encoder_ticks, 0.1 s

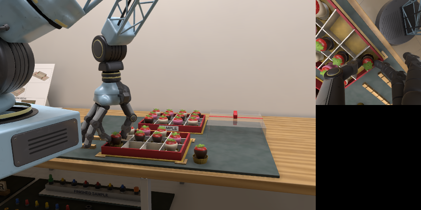R joints 55 50 73 144 -76 49 -77, 445 38 71, 1 -1 -100, -90 43 -2, 31, tips 0 -29 176, 30 103 172, 0 25 178, -30 103 172. Torso joints 548. Camera -206 -567 353, 81 54 -21, 55 -83 -2
2673,2613,2875,3682,1186,2610,1171,31,0,-29,176,30,103,172,0,25,178,-30,103,172,548

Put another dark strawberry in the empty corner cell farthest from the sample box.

2667,2623,2864,3684,1167,2611,1184,17,0,-24,175,30,103,172,0,18,176,-30,103,172,548
